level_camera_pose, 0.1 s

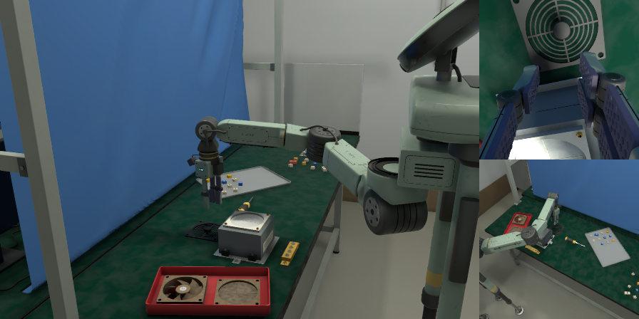R -106 590 1355, 1 100 -1, 56 1 83, 37. Base. Camera 712, -1 31 95, 100 2 0
R474647589501600499556501583037 B500500500

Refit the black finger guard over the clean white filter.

R467654593500600500538500593037
